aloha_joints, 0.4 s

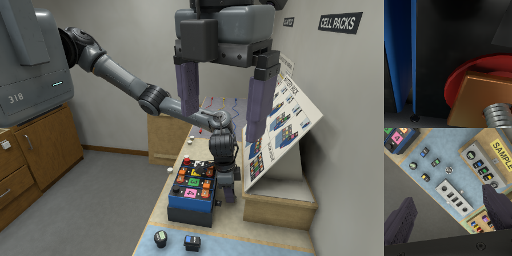R joints 134 12 -139 62 -77 56 -110, 604 -217 453, 2 6 -100, 85 -53 -1, 94. L joints 51 4 -37 44 -64 -62 89, 633 91 16, 19 0 -98, 0 100 0, 22. Torso joints 775. Base. Camera 621 -468 563, -19 87 -45, 98 20 -2
[0.883, 0.067, -0.643, 0.775, -1.113, -1.077, 1.549, 0.24, 2.332, 0.216, -2.423, 1.085, -1.346, 0.971, -1.917, 1.00, 0.775, 0.000, 0.000, 0.000]

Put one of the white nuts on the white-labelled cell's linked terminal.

[0.969, 0.095, -0.728, 0.812, -1.316, -1.002, 1.784, 0.17, 2.332, 0.215, -2.425, 1.083, -1.347, 0.973, -1.918, 1.00, 0.774, 0.000, 0.000, 0.000]
